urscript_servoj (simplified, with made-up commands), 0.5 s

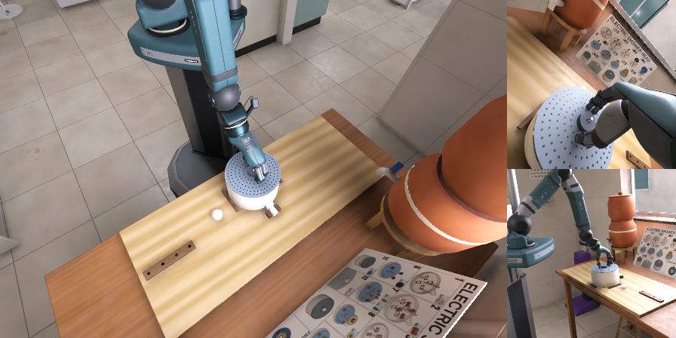R joints -46 41 129 -27 0, 369 345 131, -1 0 -100, 70 72 0, 47, tips 15 15 124, 24 76 125, 7 77 125. Torso joints 728. Base. Camera 732 419 748, -51 -10 -86, -23 97 2
servoj([-0.8064, 0.7193, 2.2484, -0.4674, 0.0055])
rq_move(129)
set_thumb([0.015, 0.015, 0.124])
set_index([0.024, 0.076, 0.125])
set_middle([0.007, 0.077, 0.125])
set_torso([0.728])
set_base([0.000, 0.000, 0.0000])

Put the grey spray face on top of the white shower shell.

servoj([-0.8068, 0.7201, 2.2469, -0.4666, 0.0059])
rq_move(131)
set_thumb([0.015, 0.016, 0.124])
set_index([0.024, 0.077, 0.125])
set_middle([0.006, 0.079, 0.125])
